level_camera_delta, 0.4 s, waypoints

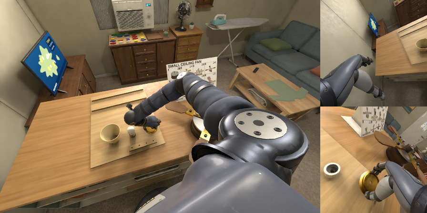R -57 699 407, -1 100 0, 88 0 48, 61, tips 15 8 124, 24 83 125, 6 85 125, -10 41 58, -21 40 53. L -465 277 -37, 0 100 0, 64 0 -77, 96, tips 15 12 123, 21 -106 124, 4 -106 125, -13 -107 122, -28 -104 102. Base. Head -40 50. Camera 761, 0 77 64, 100 0 0

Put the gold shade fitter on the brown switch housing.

R585435511499509500486t502518499i499490499m500492499r500501498l500501499 L502500500500500500500 B500500499 E500500
